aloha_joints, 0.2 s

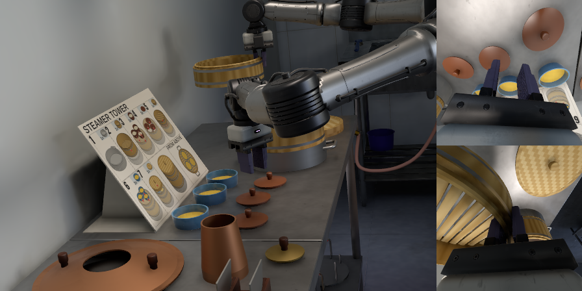R joints 86 38 -72 50 77 -100 -101, 674 -418 254, 0 0 -100, -93 -36 0, 13. L joints 75 46 -87 105 78 -85 30, 505 217 115, 1 0 -100, 49 87 0, 32. Torso joints 293. Base. Camera 26 1503 557, 39 -88 -27, -92 -36 -13
[1.308, 0.799, -1.512, 1.838, 1.354, -1.492, 0.525, 0.34, 1.501, 0.669, -1.256, 0.868, 1.352, -1.741, -1.766, 0.14, 0.293, 0.000, 0.000, 0.000]

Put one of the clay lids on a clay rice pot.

[1.274, 0.886, -1.534, 1.809, 1.335, -1.425, 0.491, 0.34, 1.500, 0.672, -1.253, 0.874, 1.352, -1.734, -1.765, 0.00, 0.294, 0.000, 0.000, 0.000]
